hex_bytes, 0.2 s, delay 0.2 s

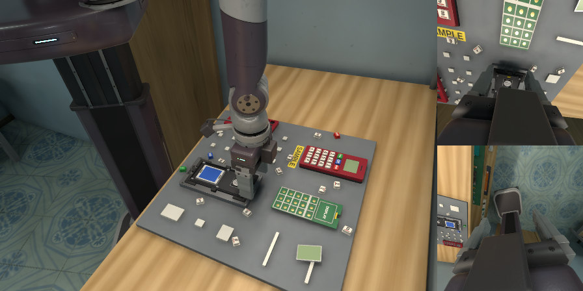R -501 286 377, 0 100 0, -100 0 1, 94. L 14 514 450, -1 100 0, -47 0 -89, 69. Base. Camera 572, -8 67 74, 99 12 0

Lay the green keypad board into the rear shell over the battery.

7FB8097FF8008008000008B08077FC800800800448800800800
